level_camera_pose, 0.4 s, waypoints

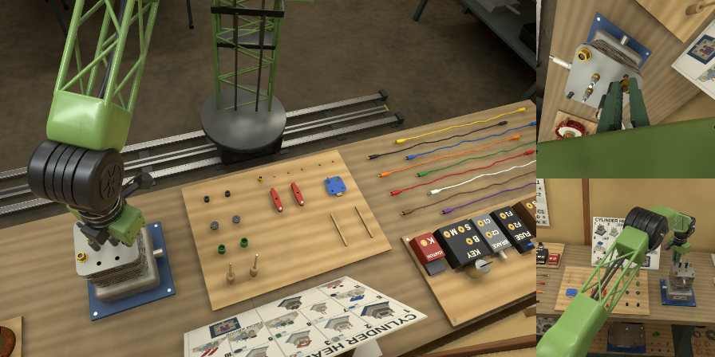R -220 650 249, 0 100 0, 91 0 -41, 12. Base. Camera 864, 8 85 53, 100 -9 0
R445663312500600500591500459012 B500500500

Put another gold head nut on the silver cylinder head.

R445663312500600500591500459000
